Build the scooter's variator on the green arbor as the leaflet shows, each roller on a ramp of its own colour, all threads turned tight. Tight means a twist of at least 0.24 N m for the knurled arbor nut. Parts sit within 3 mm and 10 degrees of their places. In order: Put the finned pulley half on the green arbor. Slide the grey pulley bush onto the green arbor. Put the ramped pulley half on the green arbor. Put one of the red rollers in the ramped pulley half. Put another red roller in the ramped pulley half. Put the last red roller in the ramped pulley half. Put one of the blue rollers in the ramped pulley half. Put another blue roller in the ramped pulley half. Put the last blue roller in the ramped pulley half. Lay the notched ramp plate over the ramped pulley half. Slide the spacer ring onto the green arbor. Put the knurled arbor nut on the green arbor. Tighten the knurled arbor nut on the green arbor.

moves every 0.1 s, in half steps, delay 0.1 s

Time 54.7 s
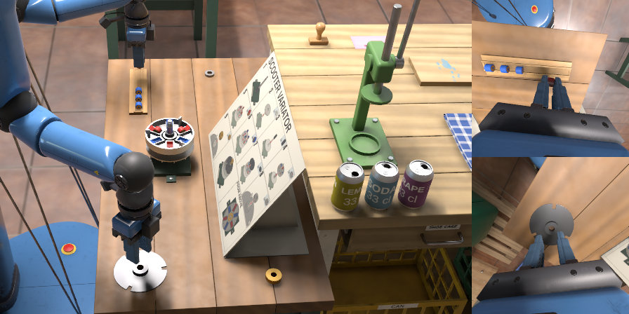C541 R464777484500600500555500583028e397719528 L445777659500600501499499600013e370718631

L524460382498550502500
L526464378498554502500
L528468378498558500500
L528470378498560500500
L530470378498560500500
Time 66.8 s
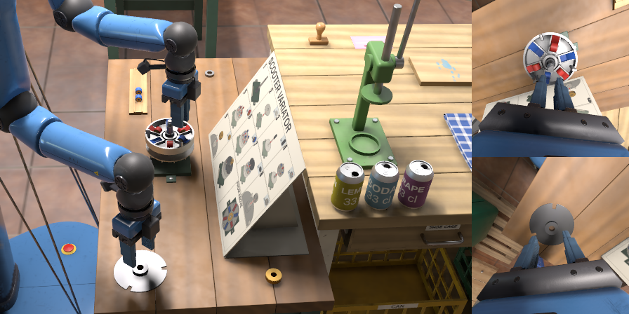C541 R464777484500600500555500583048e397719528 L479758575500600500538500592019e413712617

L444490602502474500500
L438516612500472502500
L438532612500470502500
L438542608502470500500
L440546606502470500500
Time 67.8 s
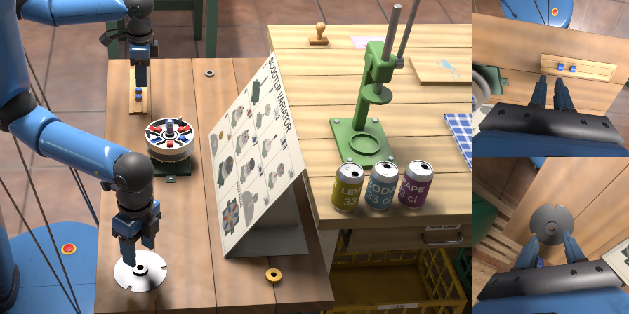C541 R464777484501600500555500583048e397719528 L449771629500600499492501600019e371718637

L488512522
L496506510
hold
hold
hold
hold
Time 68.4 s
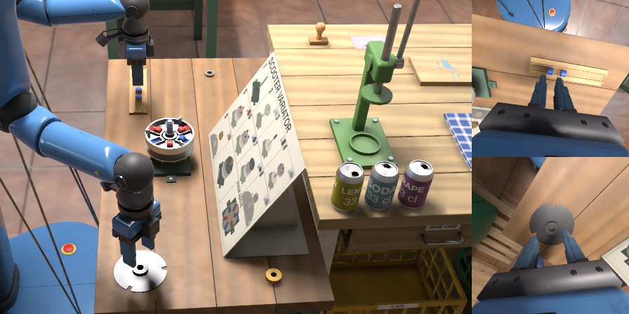C541 R464777484500600500555500583048e397719528 L447773633500600500490500599019e367718636

L498522500500500500504
L498544500
L498552500
L500548500
L500536500
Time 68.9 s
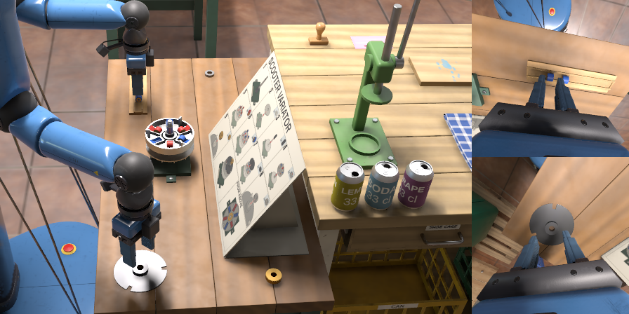C541 R464777484500600500555500583048e397719528 L447783633500600500490500599023e367718636

L500522500
L500510500
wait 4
L500500500500500500477
hold
hold
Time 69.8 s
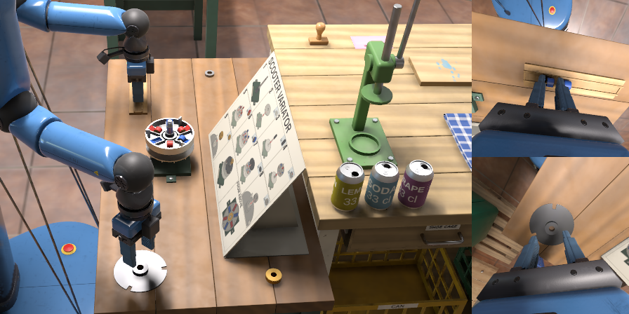C541 R464777484500600500555500583048e397719528 L447787633500600500490500599023e368718636

hold
hold
hold
L500488498
L502466494500498500500
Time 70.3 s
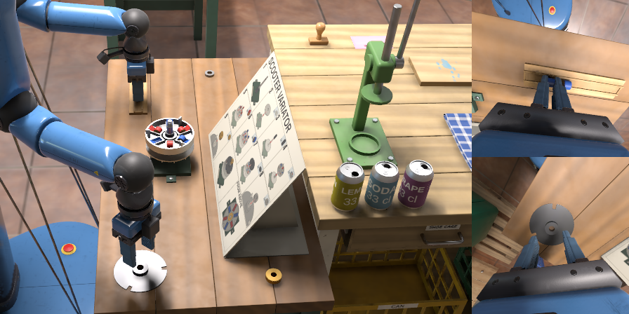C541 R464777484500600500555500583048e397719528 L447787633500600500490500599013e368718636

L508448474500494500500
L518436440500488500500
L528434410500482500500
L532436396498476502500
L534440390498472502500
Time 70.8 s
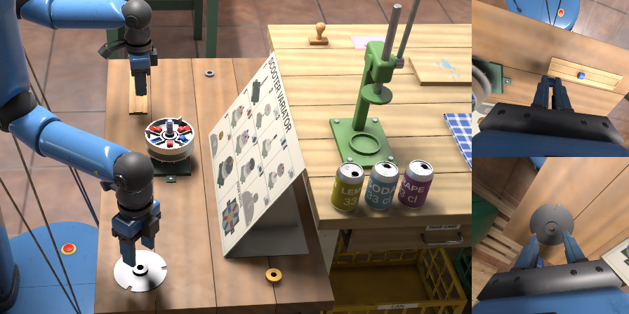C541 R464777484501600500555500583048e397719528 L450773621501600501481499598013e372719638

L536444386498470500500
L536450384498470500500
L536458382498472502500
L536472384498474502500
L534488390500476500500
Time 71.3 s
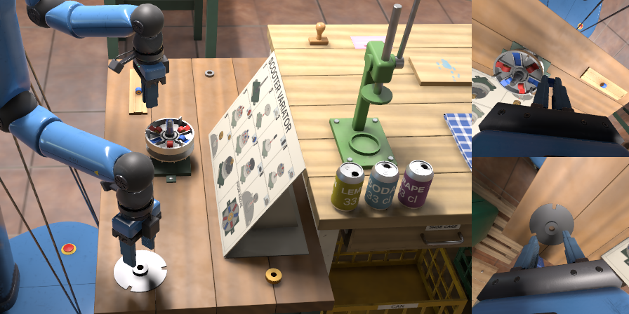C541 R464777484500600500555500583048e397719528 L461758587500600500453500588013e393719630

L526508414500482500500
L516526448498490500500
L508530476498494498500
L502522492
L500512500
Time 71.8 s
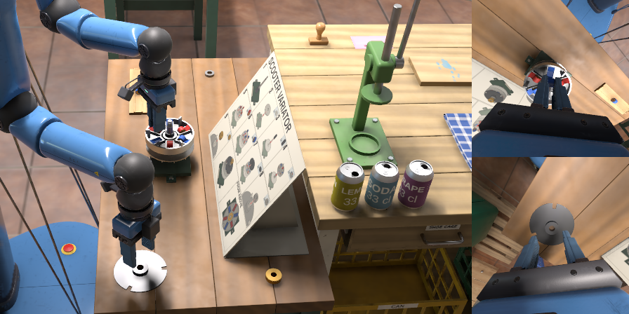C541 R464777484500600500555500583048e397719528 L466762570500600501443500582013e404715619

L500506502
hold
hold
hold
hold
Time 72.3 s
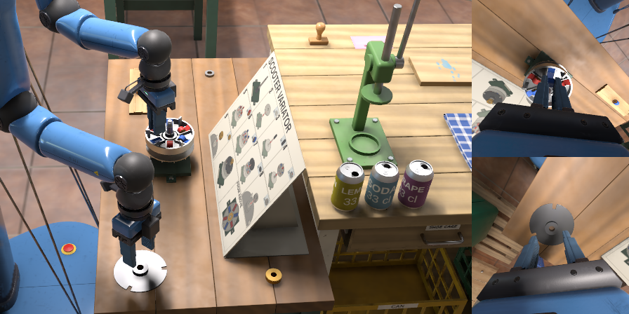C541 R464777484500600500555500583048e397719528 L466763570500600500443500582013e404716620

hold
L500514500
L500526500
L500528500
L500524500
L500518500
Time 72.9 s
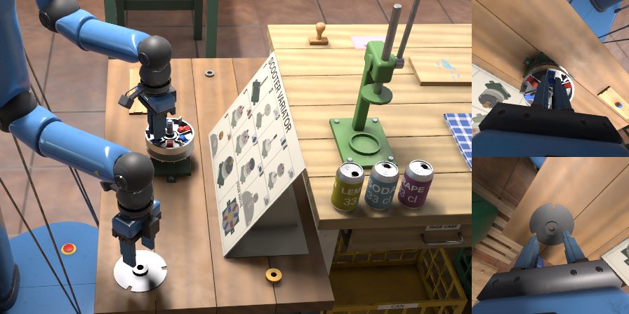C541 R464777484500600500555500583048e397719528 L466768570500600500443500582013e403716620

L500512500
L500506500
hold
L500500500
hold
L500500500500500500510
L500498500500500500506
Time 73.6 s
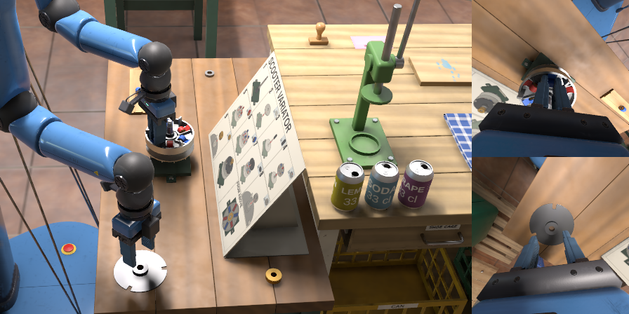C541 R464777484500600500555500583048e397719528 L466771570500600500443500582013e403716620

hold
hold
L500496500
L500476500
L496456504
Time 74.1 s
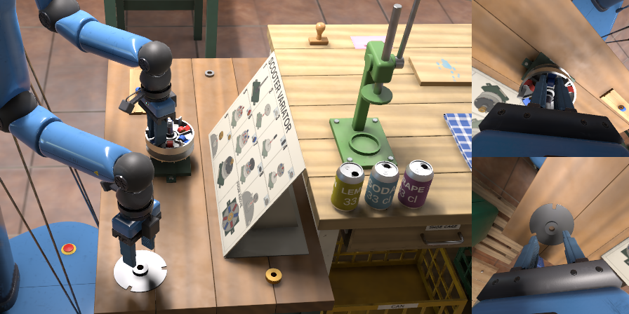C541 R464777484500600500555500583048e397719528 L466770570500600500443500582019e403716620

L480458522500504500500
L464474548500510502500
L456492582500516502500
L454504610500522500500
L458510624500526500500
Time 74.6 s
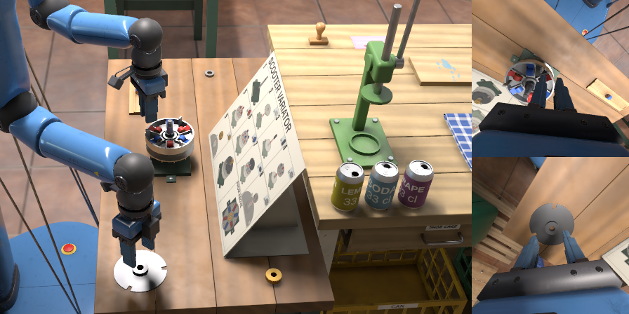C541 R464777484500600500555500583048e397719528 L459763584500600500450500587019e396718627

L464512628500528500500
L470516628502530500500
L474518626502530500500
L476520626502528500500
L478522624502526500500
